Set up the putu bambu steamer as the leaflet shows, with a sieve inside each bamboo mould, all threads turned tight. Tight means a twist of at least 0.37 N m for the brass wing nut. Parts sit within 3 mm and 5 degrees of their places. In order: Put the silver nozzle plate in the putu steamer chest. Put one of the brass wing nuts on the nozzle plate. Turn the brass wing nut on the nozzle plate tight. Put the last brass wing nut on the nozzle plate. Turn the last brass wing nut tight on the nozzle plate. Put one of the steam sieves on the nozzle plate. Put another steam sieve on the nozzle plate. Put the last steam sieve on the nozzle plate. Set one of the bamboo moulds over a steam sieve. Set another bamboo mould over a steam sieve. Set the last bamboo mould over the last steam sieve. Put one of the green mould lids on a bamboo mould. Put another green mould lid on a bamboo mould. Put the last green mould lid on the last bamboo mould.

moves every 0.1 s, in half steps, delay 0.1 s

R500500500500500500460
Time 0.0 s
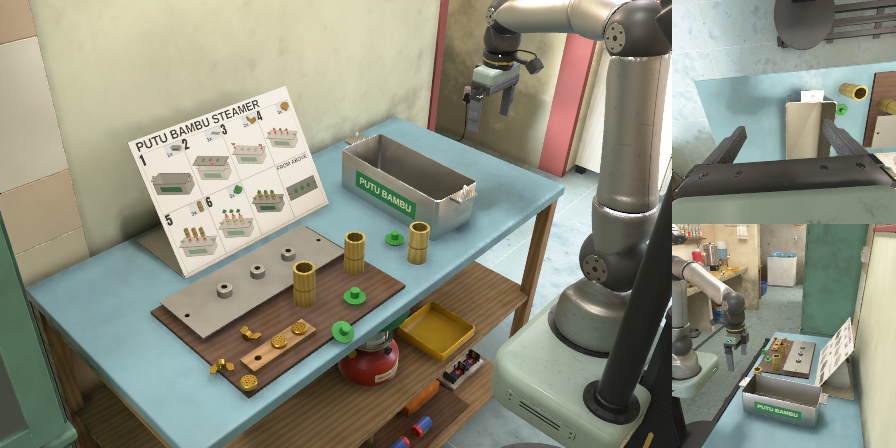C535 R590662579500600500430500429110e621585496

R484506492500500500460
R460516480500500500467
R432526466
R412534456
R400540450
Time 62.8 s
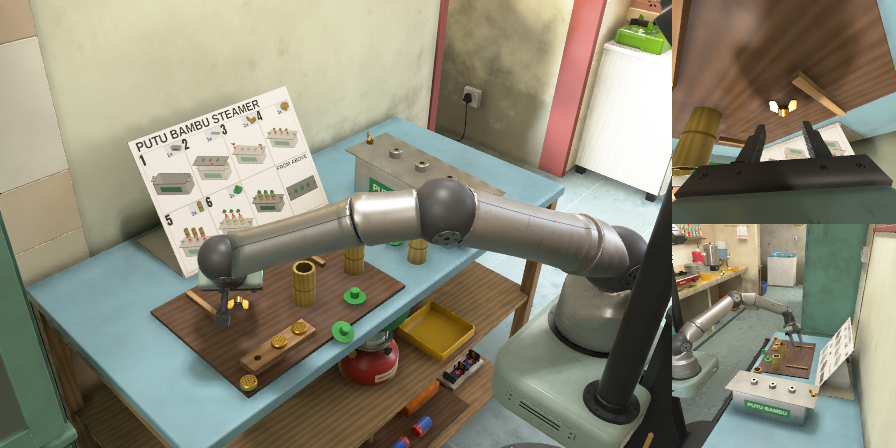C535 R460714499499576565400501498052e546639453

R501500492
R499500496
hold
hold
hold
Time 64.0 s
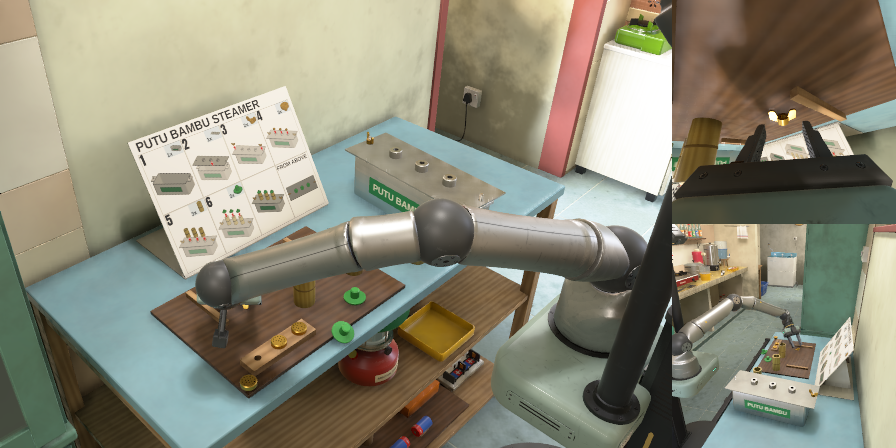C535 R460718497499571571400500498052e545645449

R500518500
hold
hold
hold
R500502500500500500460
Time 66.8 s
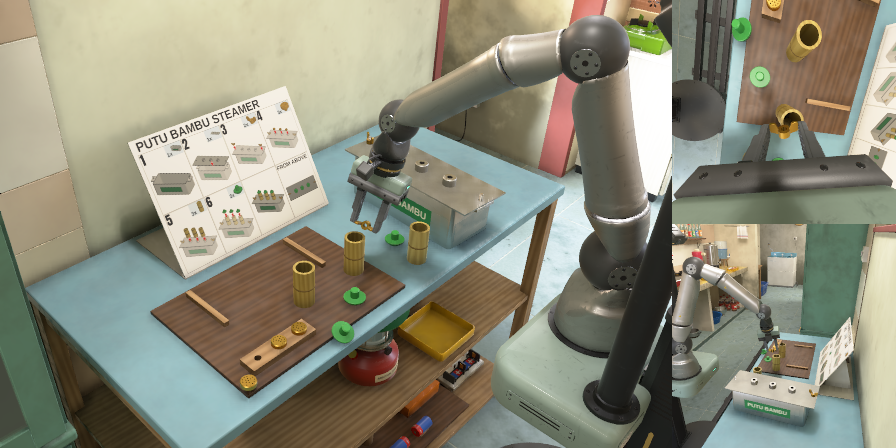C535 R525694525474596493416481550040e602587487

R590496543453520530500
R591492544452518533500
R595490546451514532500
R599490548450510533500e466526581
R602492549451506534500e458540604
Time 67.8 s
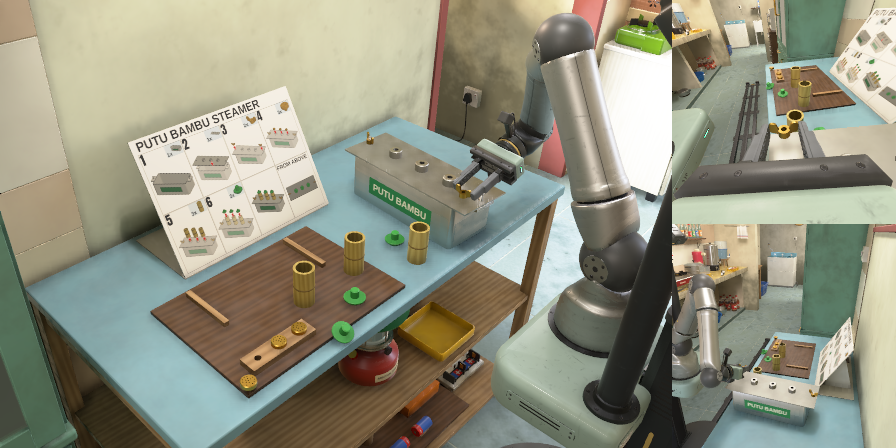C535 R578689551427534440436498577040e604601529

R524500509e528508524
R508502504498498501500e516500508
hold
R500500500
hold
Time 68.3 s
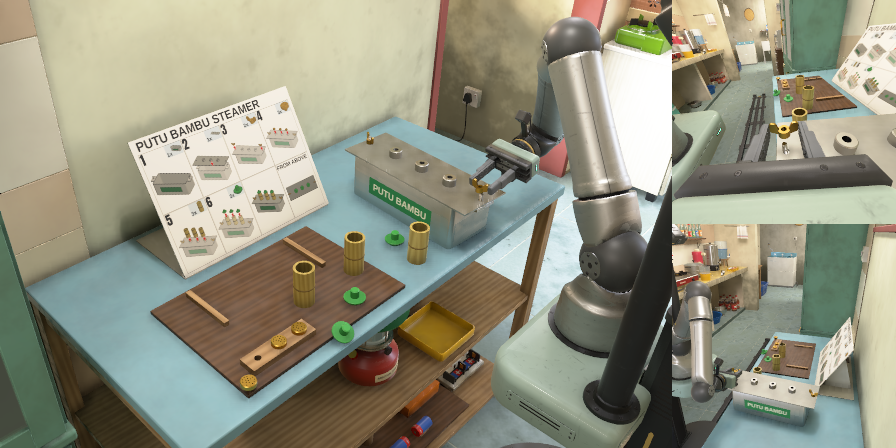C535 R585688555427526437434500576040e610604536

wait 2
R503502500
R505504504
R506504505503500500500
R506504505
R507506502503500500500
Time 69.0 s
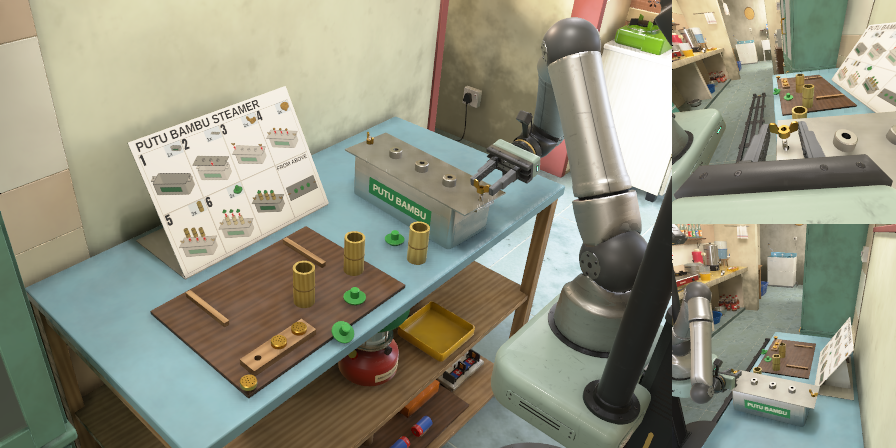C535 R586689555427526437434499575040e610604537

R505508504
R504508502
R501510502
R500510500
R500510500
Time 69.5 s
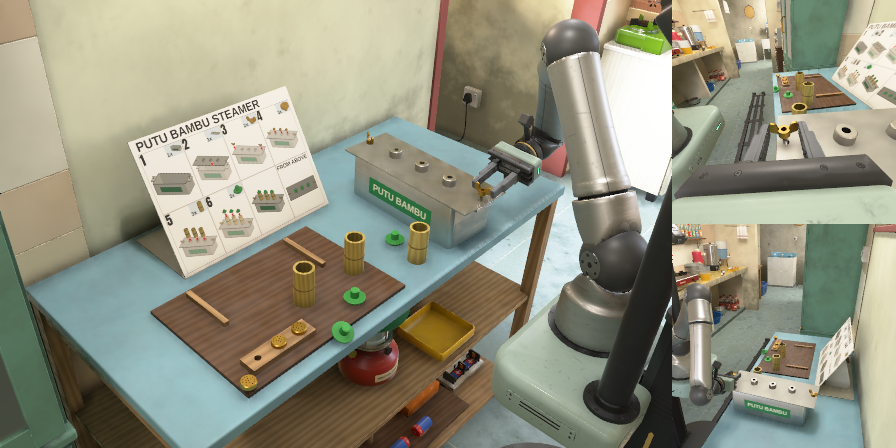C535 R587691556427527437434498575040e611605538

R500510500
R500510500
R500510500
R500510500
hold
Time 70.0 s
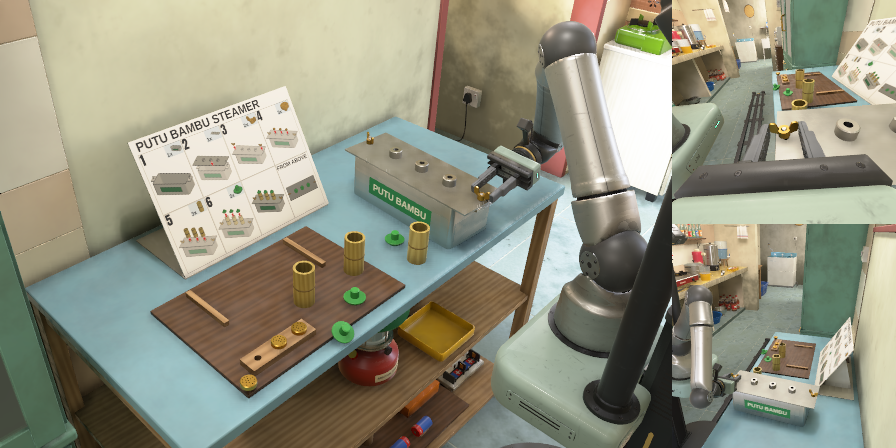C535 R587694556427527437434498575040e610607540

R500500500
hold
hold
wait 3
R500500500500500500510
hold
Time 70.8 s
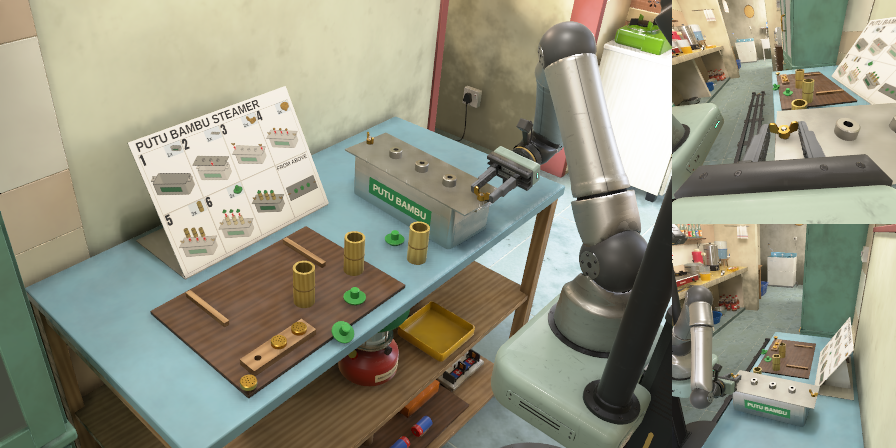C535 R587694556427527437434498575040e610607540

R500500500502500499500
R502500499510500487500
R503498500521500474500
R500498500531500464500
R500498500536500458500
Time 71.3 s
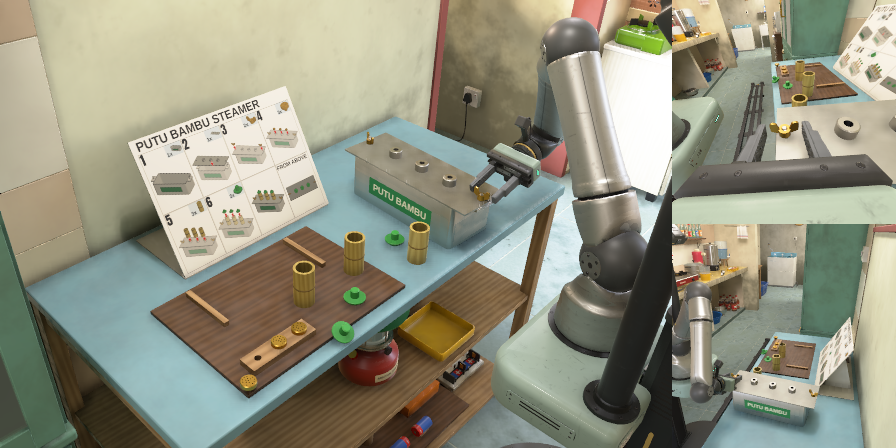C535 R587694556430538440434499575050e610603535

R500498500540500453500
R501498502541500452500
R500498500541500452500
R502498499541500452500
R500498500541500452500
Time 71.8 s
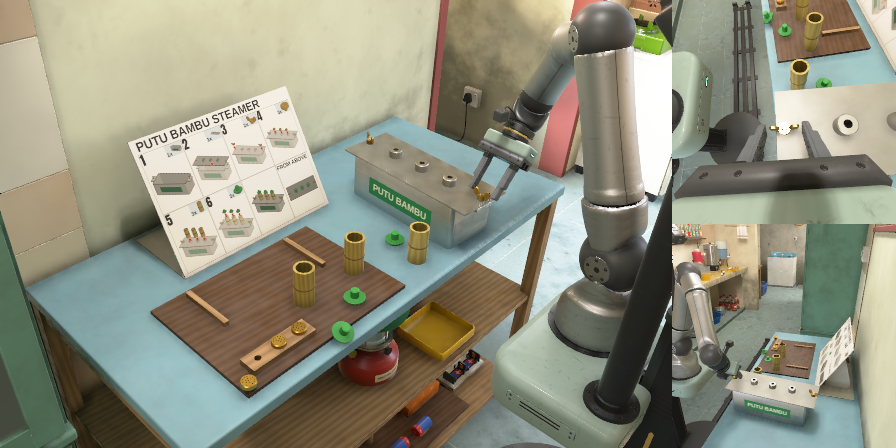C535 R587693556453579460434499575050e613588507

R498496501538500454500
R498498501536500458500
R499500498534500462500
R489498488522500473500
R475498474
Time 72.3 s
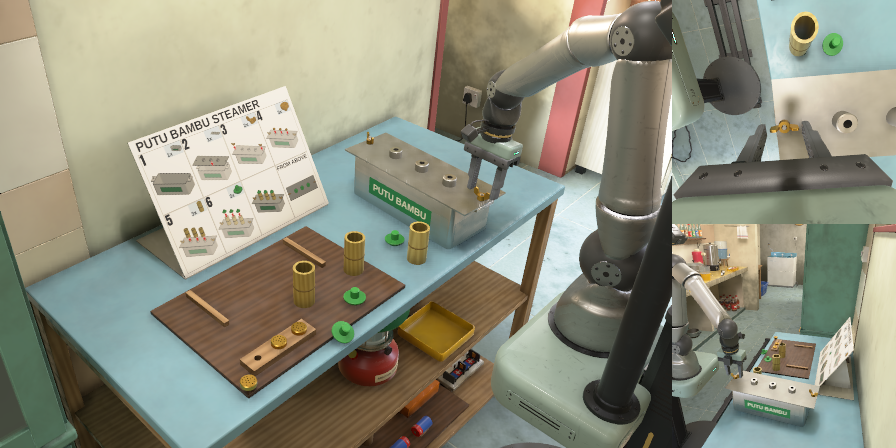C535 R587693556495600496434500575050e622584490

R487500462
R512500456500500500500
R517500480
R506500518
R510502540500496500500
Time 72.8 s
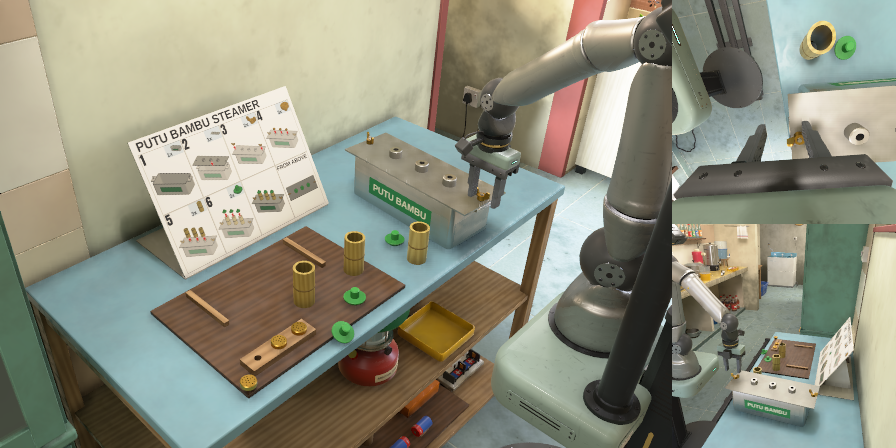C535 R586693548500600500433500575050e627583486

R528502541500492500500
R541500532500490500500
R548500521500488500500
R546500498500488500500
R537500480500488500500
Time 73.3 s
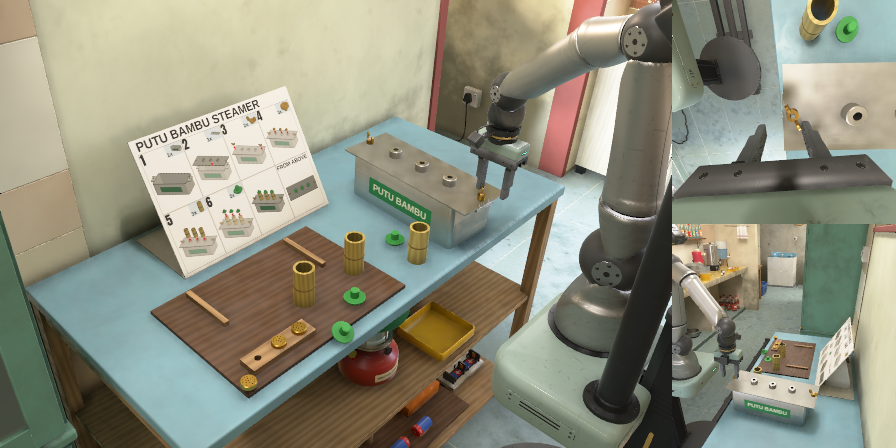C535 R594693557500600500428500569050e625583488

R522500466502488499500
R506500455502488499500
R485500456499488498500
R468500464497488500500
R459502478499486498500
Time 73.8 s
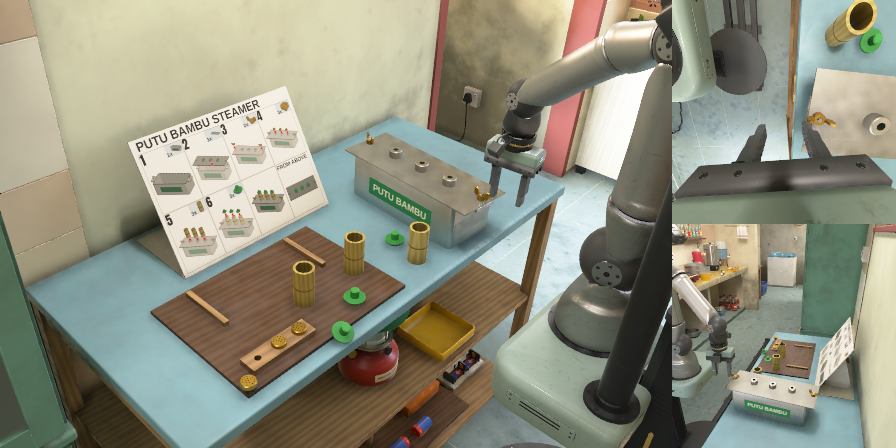C535 R598693548500600501421500561050e634583482

R456500498500486500500
R463500520498488501500
R475500536498488501500
R492500546501488502500
R510500553501488502500
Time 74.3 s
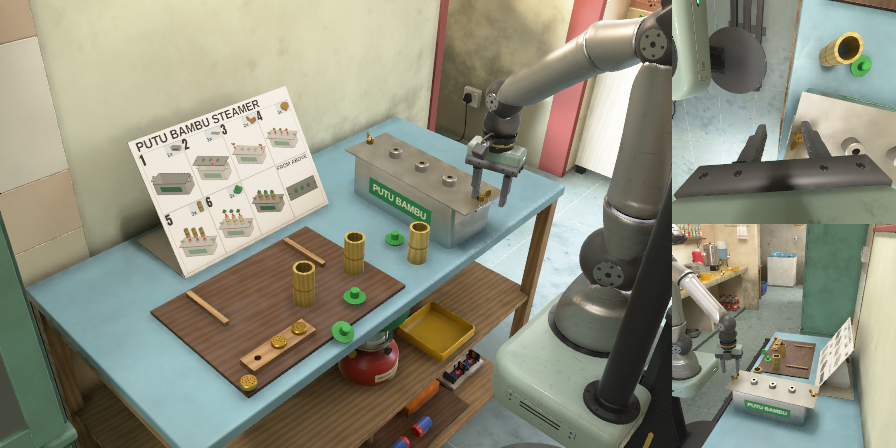C535 R588693549500600499414501551050e627583486

R528500547500488500500
R540502537500488500500
R545500514501488502500
R542500493502488499500
R534500475502488499500
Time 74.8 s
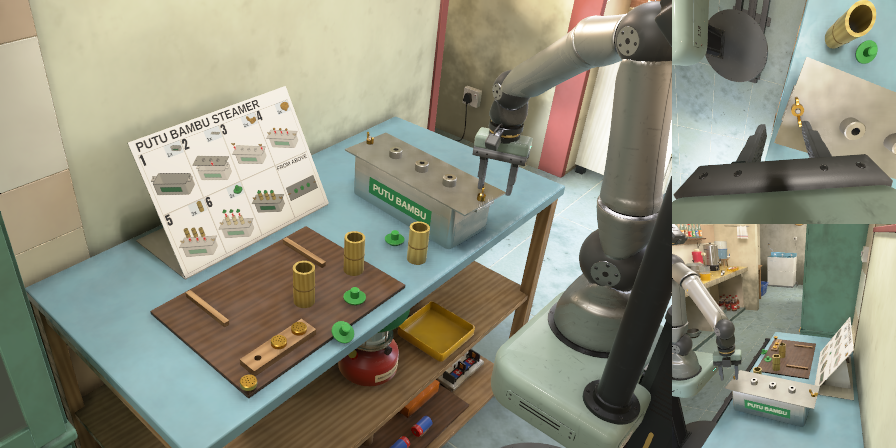C535 R595693559499600500408500540050e623583490

R520500460500488500500
R501500454500488500500
R484500455500488500500
R470502467499488498500
R462500486499488498500
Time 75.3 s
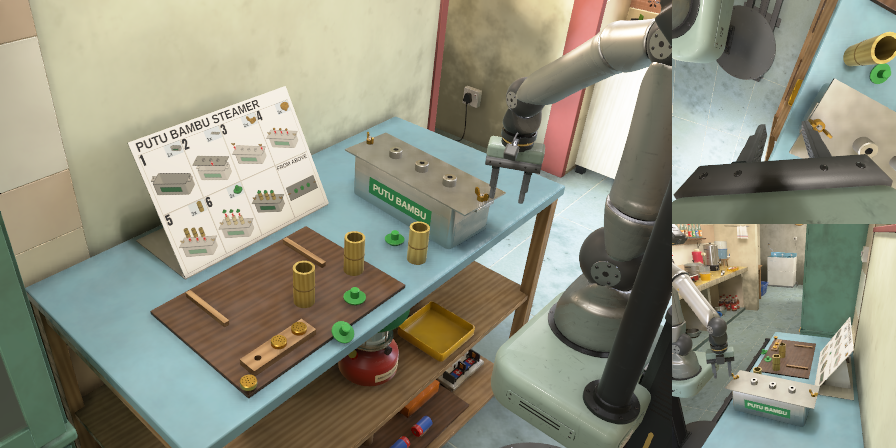C535 R598693550500600500404500529050e632583483

R469500498500492500500
R487500500
hold
R497500500498498501500
hold
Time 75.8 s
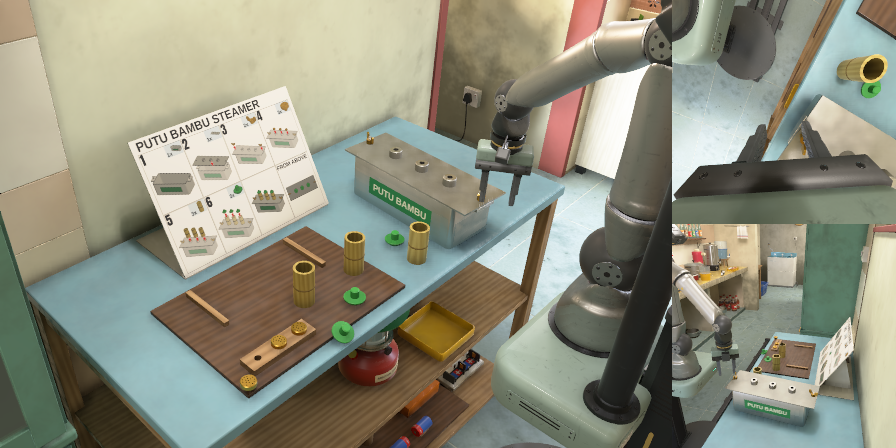C535 R593693548500600500403500524050e631583484

R498500501500500500500
hold
hold
R488502511500496500500
R475502524500490500500
R477502540500488500500
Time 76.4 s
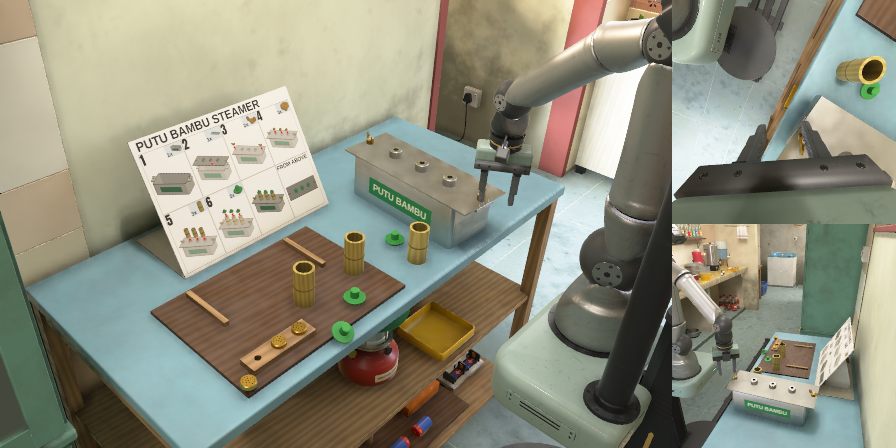C535 R592693548500600500403500522050e629583485

R490500550500488500500
R510500553501488502500
R526500548501488502500
R539500528500488500500
R543500510502490499500
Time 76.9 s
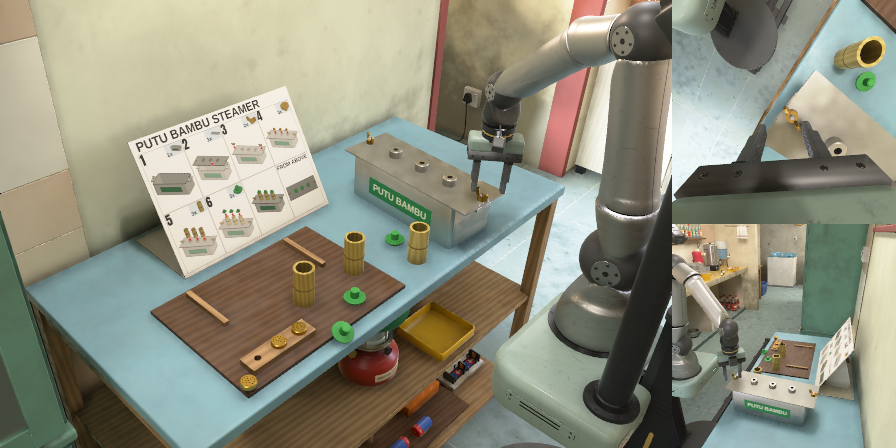C535 R592693560500600499401500510050e620584492

R540500490503490500500
R533500470500488500500
R515502456500488500500
R500500453500488500500
R485500456499486498500
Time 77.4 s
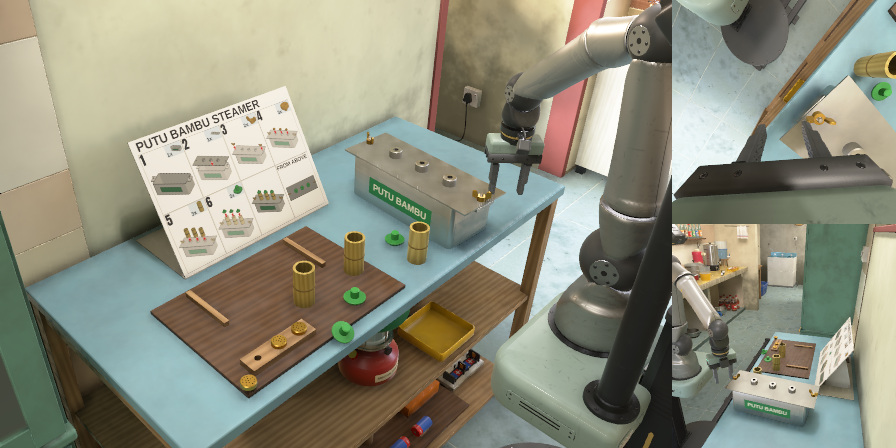C535 R600694557499600500400499500050e627583487

R469500468499486498500
R460502490500488500500
R457500510500488500500
R463500530500488500500
R472500546498488501500
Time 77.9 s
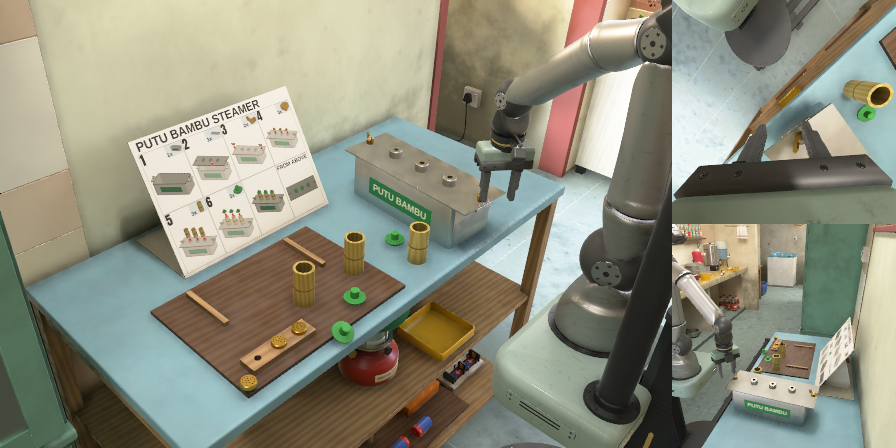C535 R594694551500600500401500489049e628583486

R491500554498488501500
R506502555501488502500
R524502539501488502500
R537500522500488500500
R541500504502488499500
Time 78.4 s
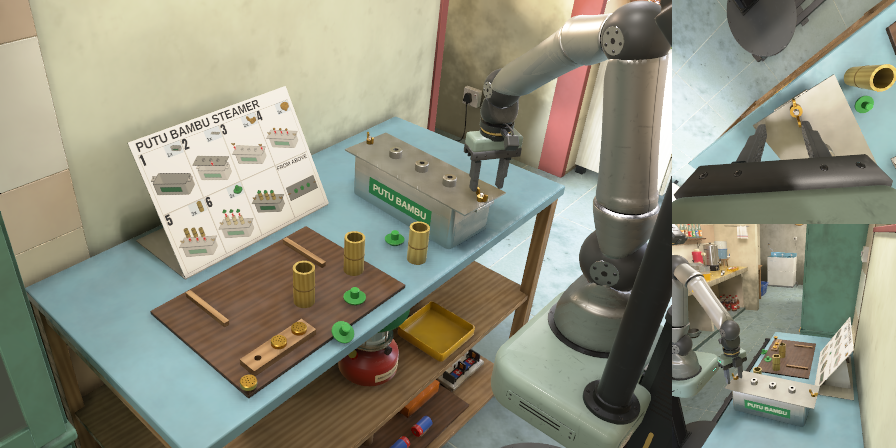C535 R590694563500600500403500477050e618584494

R541500484502488499500
R532500466500488500500
R519500456500488500500
R500500453500488500500
R482500459500488500500
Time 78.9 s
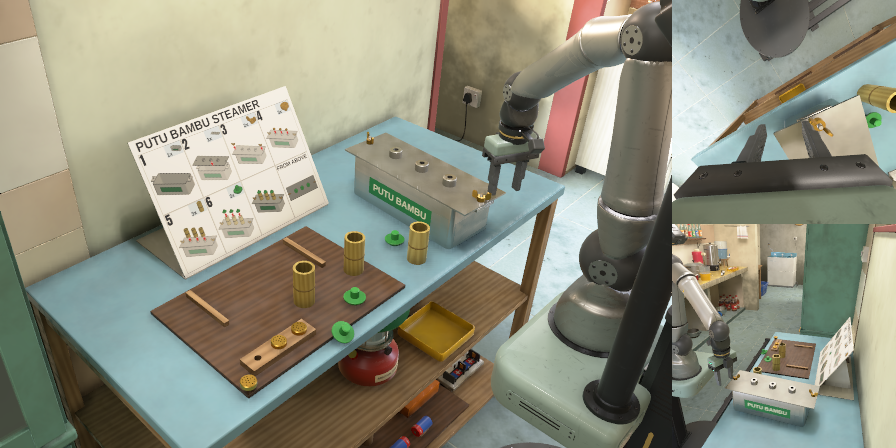C535 R600694558500600500406500465050e626583489

R466500475499488498500
R458500494499488498500
R456502515498490501500
R465500534
R475500526500492500500
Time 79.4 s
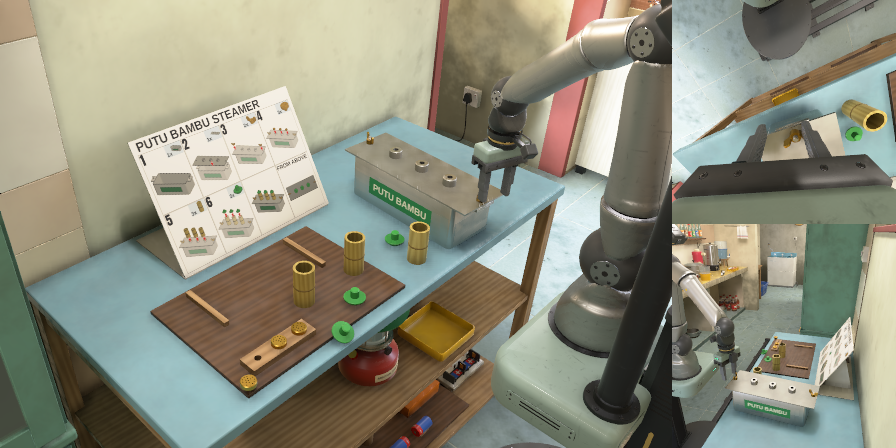C535 R592694554500600500411500455050e625583488

R480502507500486500500
R488506491500484500500
R493510490501488502500
R495508496501492502500
hold
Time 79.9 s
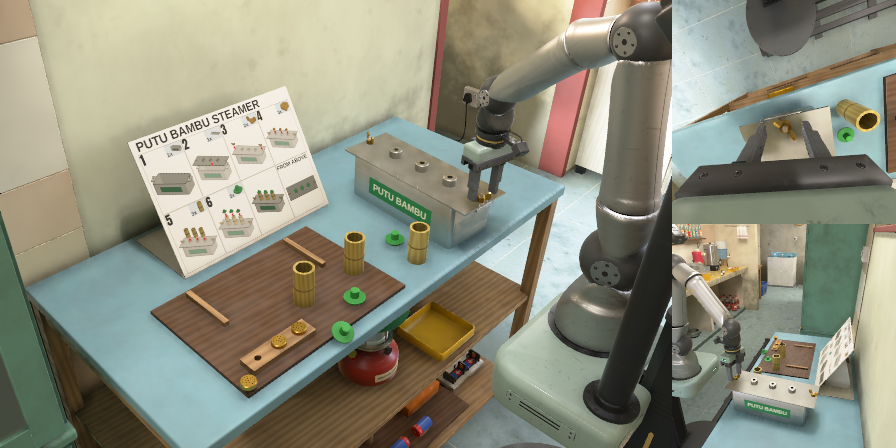C535 R587695556500600500416500446050e621584491

hold
R500500500
hold
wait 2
R500500500500548500476
R500500500500594500500
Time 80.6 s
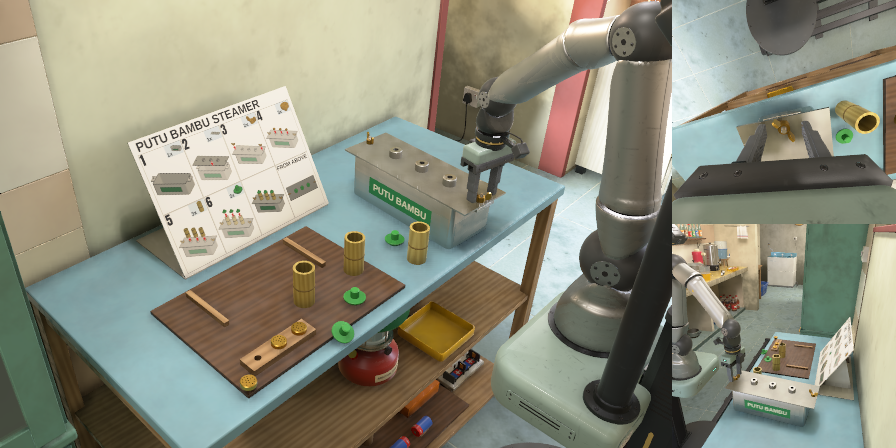C535 R587696556500600500417500445050e621584491

R502500499500610500500
R502500499500610500500
R500500497500598500500
R499500498498584501500
R499500498498564501500
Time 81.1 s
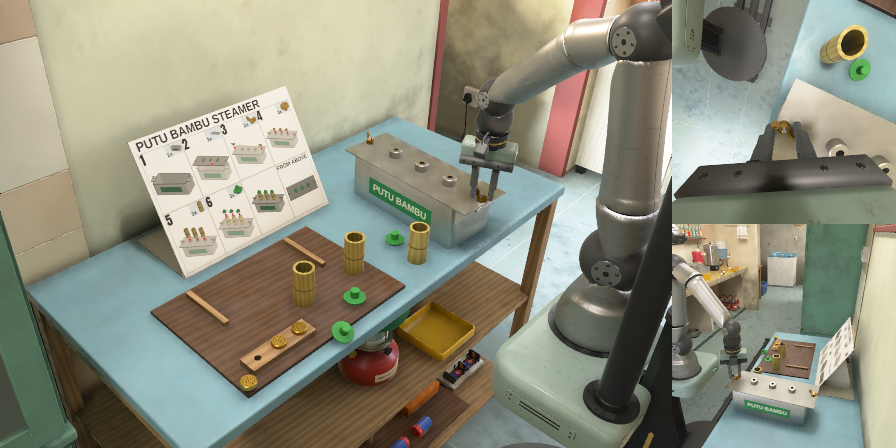C535 R587696556500600501409500541027e621584491

R499500498500546500500
R499500498500526500500
hold
hold
R499500498500504500521
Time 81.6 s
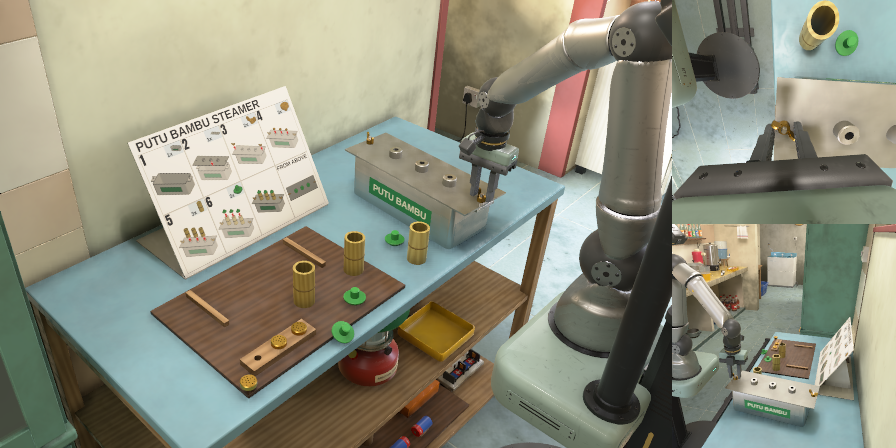C535 R587696556500600500423500564027e620584491

hold
hold
hold
R500496500
R496476495
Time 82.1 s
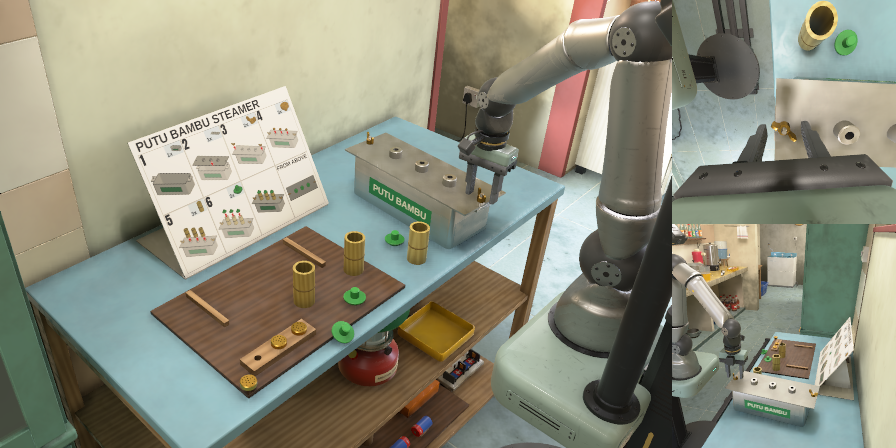C535 R587696556500600500424500565048e620584491

R488454487500496500500
R462450463500490500500
R437460440500486500500
R419474426500480500500
R416486421498478501500
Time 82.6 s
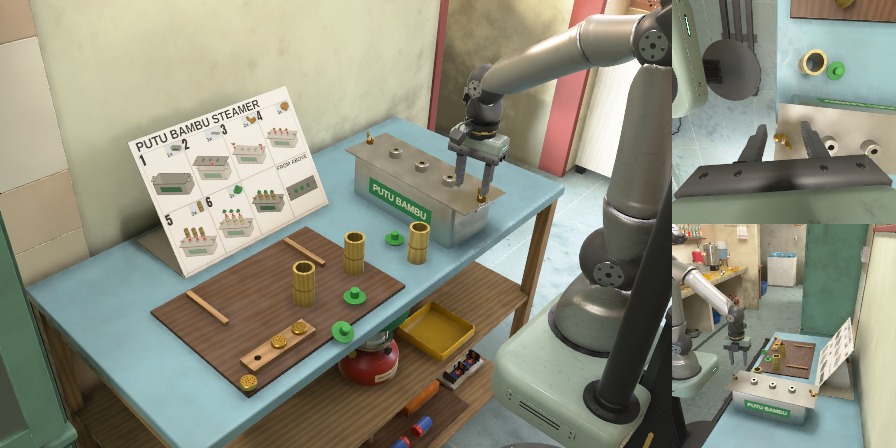C535 R577685546500600501419500559048e627583485

R413500418497476500500
R412510416500474500500
R413520418500474500500
R416526418498472501500
R414528419498470501500
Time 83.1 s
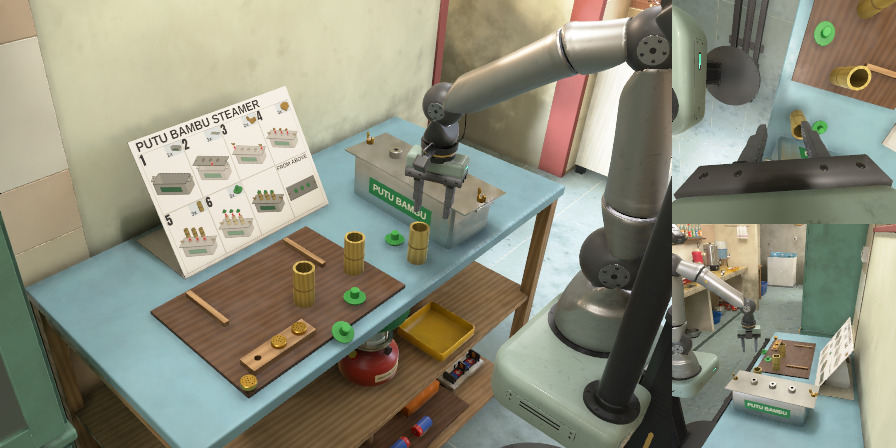C535 R553687523501600500408500538048e622583484

R414528419498470501500
R414528419498470501500e434512492
R414528419500470500500
R413528418500470500500
R416528421500470503500
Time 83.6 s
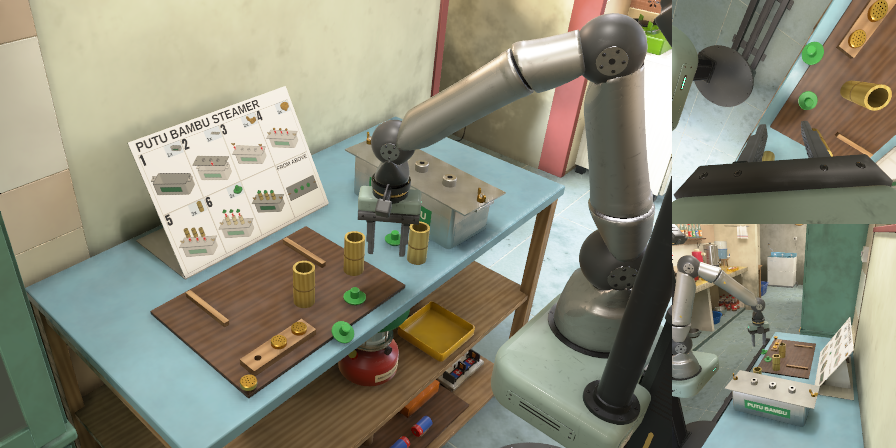C535 R529695500501600500400501510048e605586483

R414528419500470503500
R414526419498470501500
R414528419500470500500
R414528419500472500500
R414528419498474501500
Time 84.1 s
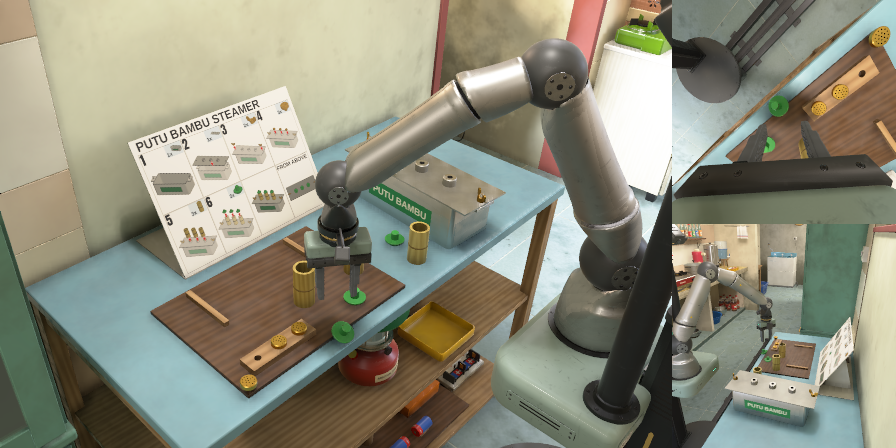C535 R506702478501600500402501481048e584594479

R416528421500474503500
R416528421500474503500
R414528419500476500500
R418526424500480500500
R426524428500482503500
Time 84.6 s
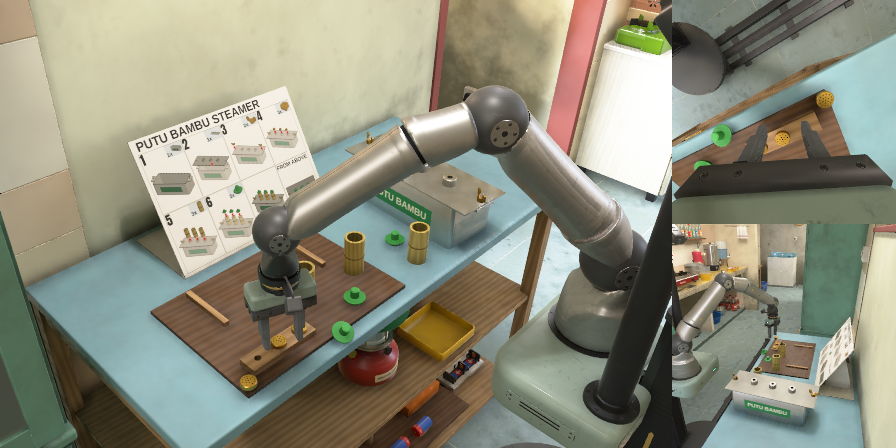C535 R485709457501600500408501460048e564609471

R441518444500488503500
R460514463498494501500
R480506483
R494502495
hold
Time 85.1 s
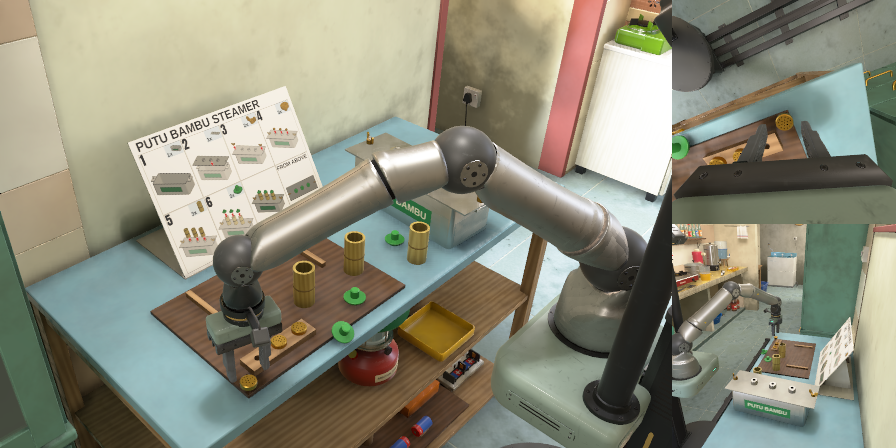C535 R471714444500600500413500452048e553622465

hold
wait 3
R498512501
R498524501
R498528501
R498524501
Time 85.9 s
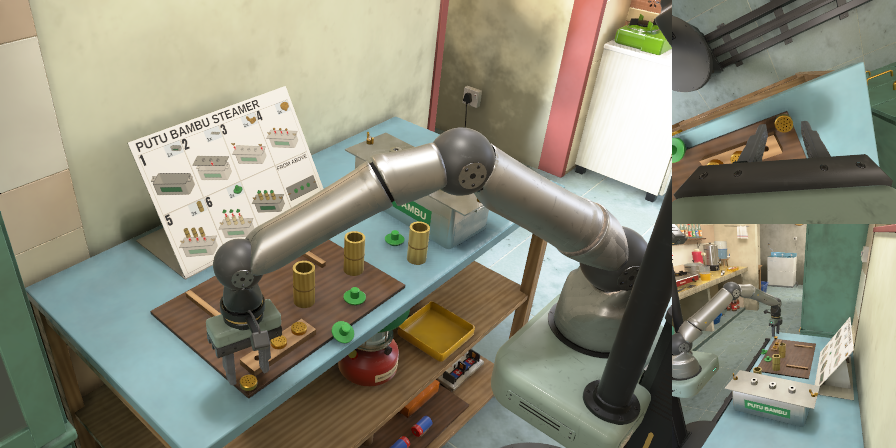C535 R471716444500600500412500452048e552623465

R500520500
R500514500
R500508500
hold
hold
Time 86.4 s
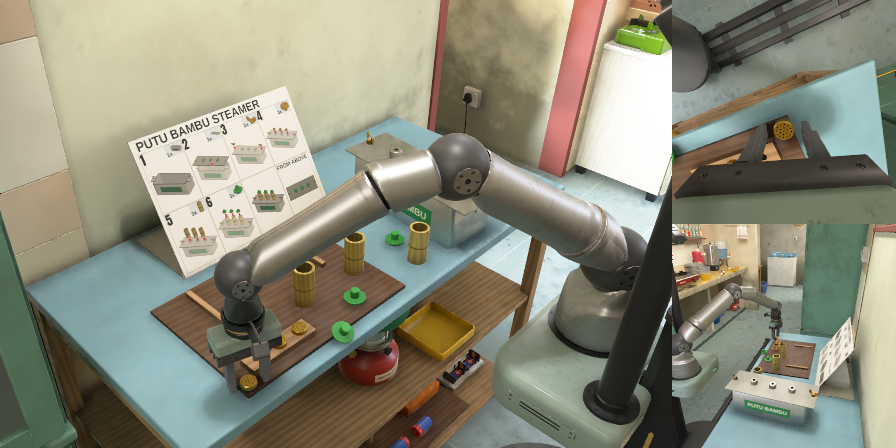C535 R471721444500600500412500452048e551625464

hold
R500498500500500500460
R500500500500500500460
R500500500500500500464
hold
R501492502
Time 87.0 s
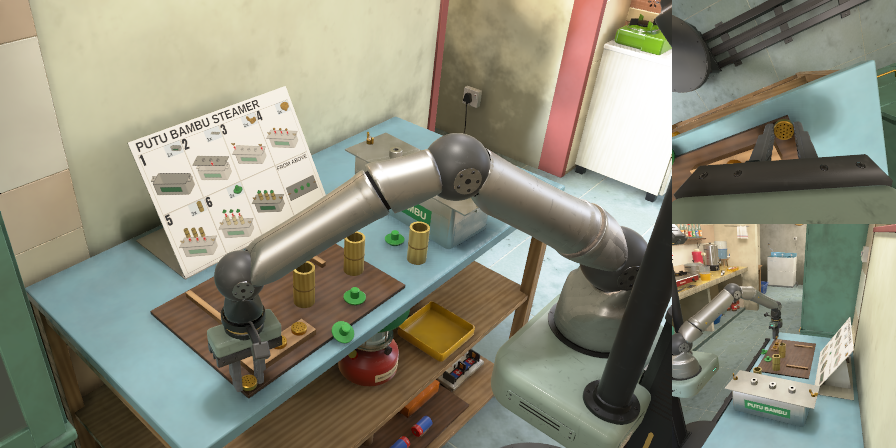C535 R471721444500600500412500452028e551625464

R501474504
R510460523500502500500
R525454554502508499500
R540452583502514499500
R547454600500518500500
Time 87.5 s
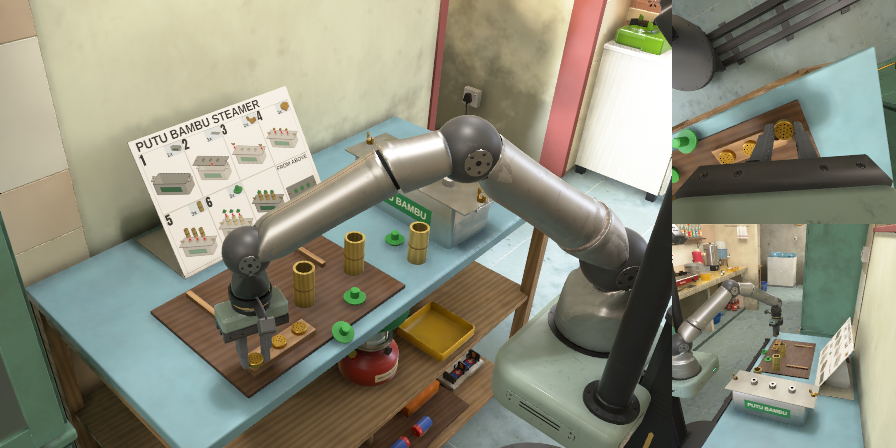C535 R475712453500600500411500455028e555619467

R549456606500522500500
R550456607500522500500
R549456608500524500500
R549456608500526497500
R550458607500526497500
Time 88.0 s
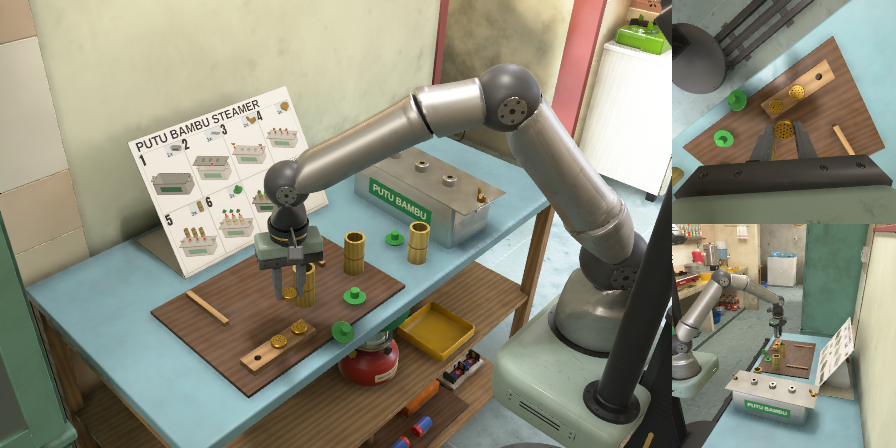C535 R488700482499600500403499475028e569604479

R550458607500526500500
R552456609500526500500
R550458607502528499500
R550464610502528499500
R551470612500528500500
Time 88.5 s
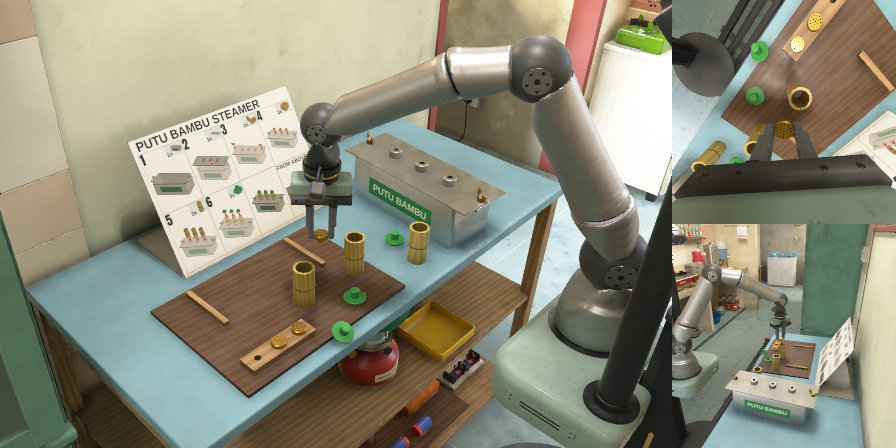C535 R502688512500600500400500501028e582596488

R552476613500528500500
R552484613500528500500
R551492614500528500500
R551500614500528500500
R554504615502528499500
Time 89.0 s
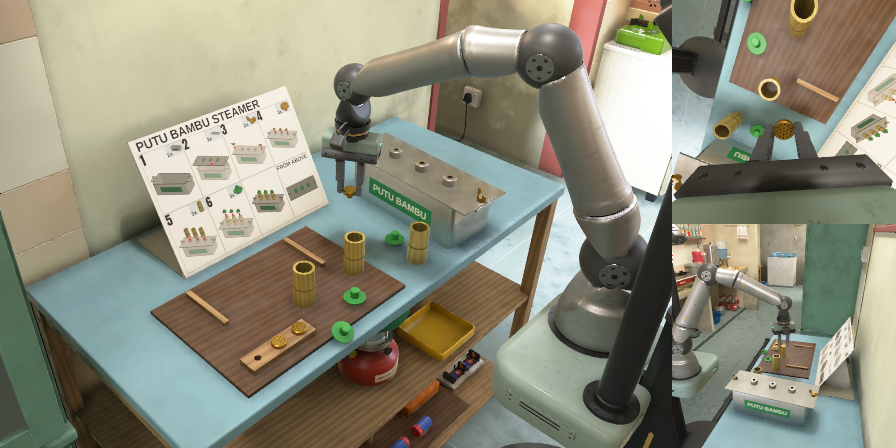C535 R516684543499600500404499528028e588594496

R554506615502526499500
R552506613500526500500
R554508615500526500500
R554508615500524500500
R554508615500522500500
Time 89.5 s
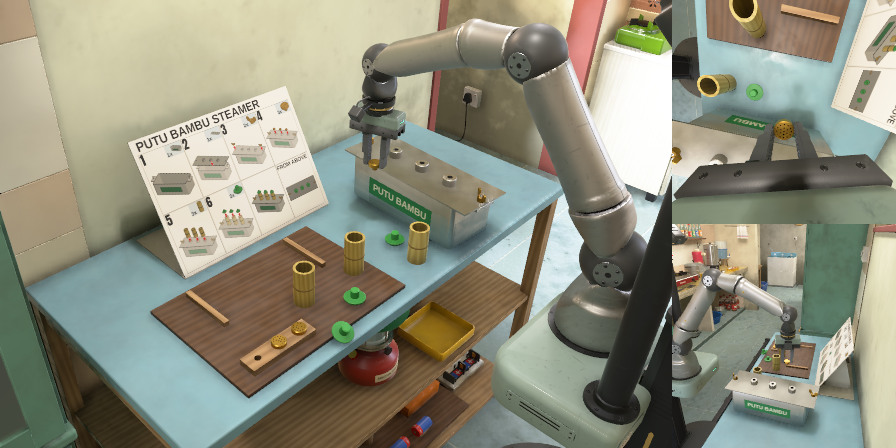C535 R531686575500600500414500551028e586598508

R551508612500520500500
R550506610502518499500
R544506592503514500500
R532504566501510502500
R518502541
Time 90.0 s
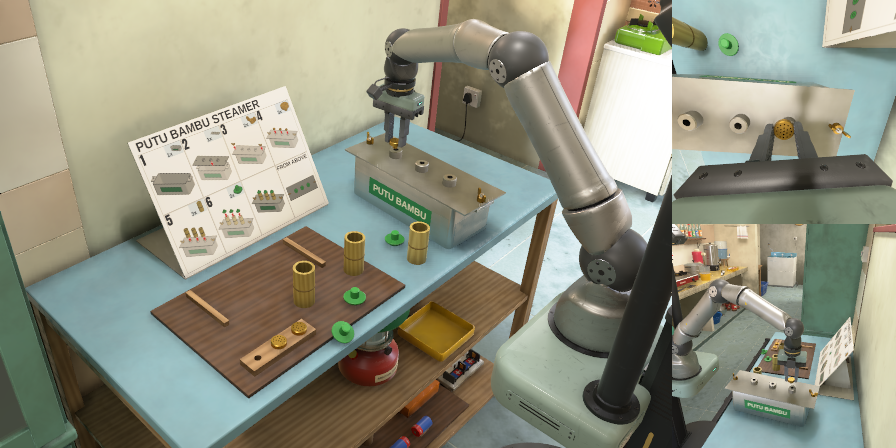C535 R544687603500600500424500564028e585607524

R506502518
R501500504
R500498500502500499500
hold
hold
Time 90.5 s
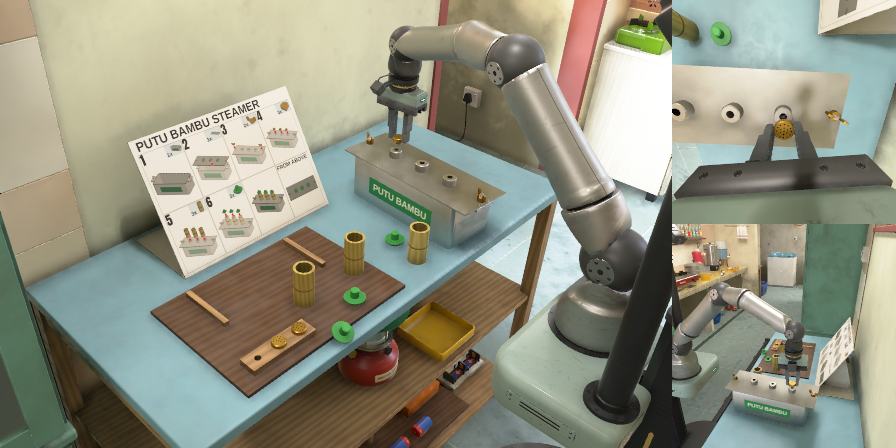C535 R545688607500600500424500565028e585609528

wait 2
R499502498
R496504495
R495506494502500499500
R495506494
R496508495
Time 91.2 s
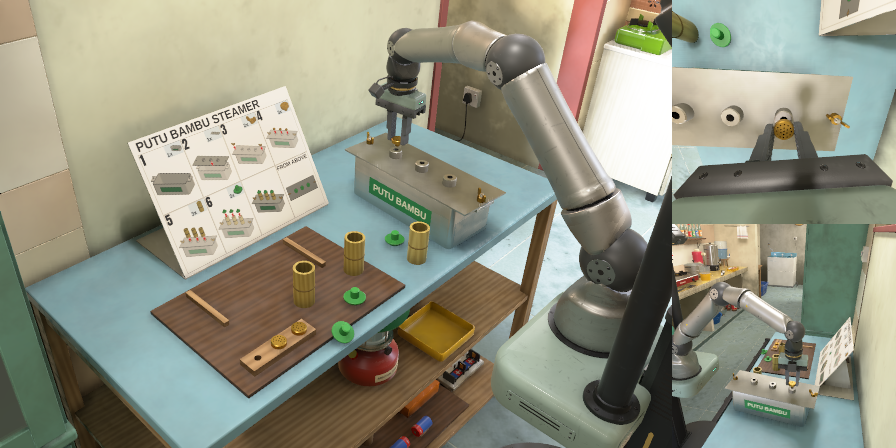C535 R545688606500600501424500565028e584609527

R498508497
R498510497
R499510498
R500512500
R500512500
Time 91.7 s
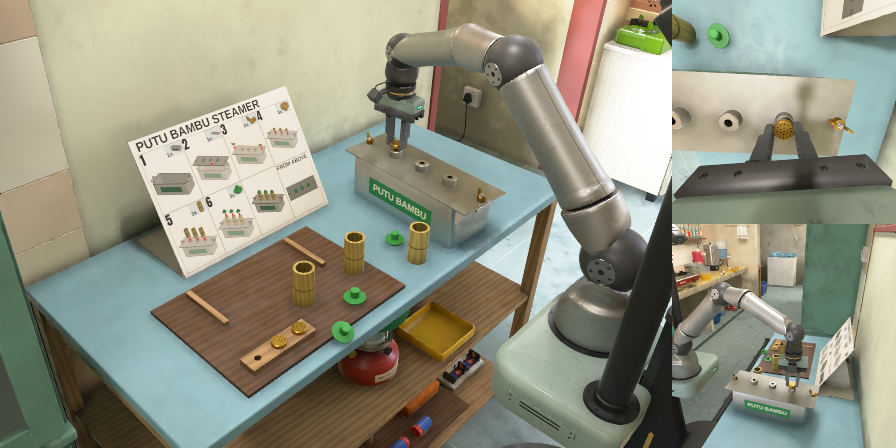C535 R544691605501600501424500565028e584609527

R500510500
R500510500
R500508500
R500500500
hold
hold
